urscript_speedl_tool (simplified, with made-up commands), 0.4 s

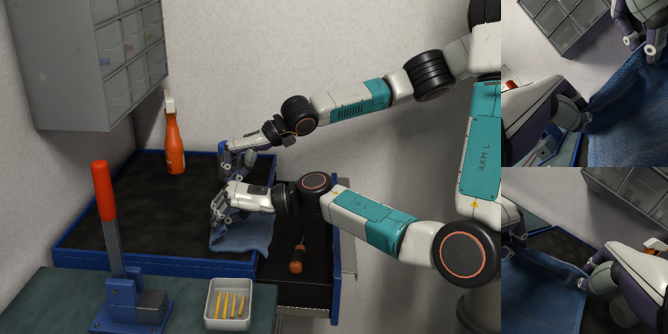R -57 534 993, -31 94 -15, -95 -30 13, 0, tips 14 41 123, 20 54 121, 4 51 125, -12 48 119, -28 50 106. L -80 551 853, -65 76 9, 75 65 -10, 0, tips 15 -39 122, 19 -53 121, 5 -51 124, -13 -48 119, -28 -50 106. Camera 765, -1 45 89, 100 2 0

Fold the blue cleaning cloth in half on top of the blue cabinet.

right: speedl(in_tool([0.003, -0.087, -0.007, 0.03, 0.01, 0.00]), a=5)
right: rq_move(255)
right: set_thumb([0.000, 0.000, 0.000])
right: set_index([0.000, 0.000, 0.000])
right: set_middle([0.000, 0.000, 0.000])
right: set_ring([0.000, 0.000, 0.000])
right: set_little([0.000, 0.000, 0.000])
left: speedl(in_tool([0.000, 0.065, -0.050, 0.02, -0.01, 0.01]), a=5)
left: rq_move(255)
left: set_thumb([0.000, 0.000, 0.000])
left: set_index([0.000, 0.000, 0.000])
left: set_middle([0.000, 0.000, 0.000])
left: set_ring([0.000, 0.000, 0.000])
left: set_little([0.000, 0.000, 0.000])
